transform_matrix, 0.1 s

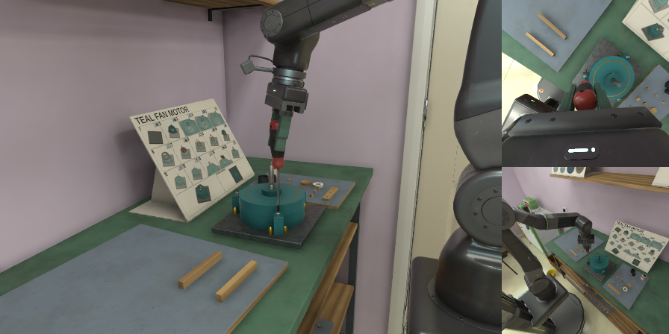R 452 -91 225, 15 10 -98, 62 -78 2, 33. Base. Camera 187 648 403, 39 -88 -28, -92 -40 -3
matrix: 0.768 0.622 0.155 0.452 0.613 -0.783 0.102 -0.091 0.185 0.016 -0.983 0.225; gripper: 0.033
base: 0.000 0.000 0.000

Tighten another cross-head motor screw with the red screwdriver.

matrix: 0.374 0.923 0.085 0.452 0.909 -0.384 0.165 -0.090 0.185 0.016 -0.983 0.226; gripper: 0.023
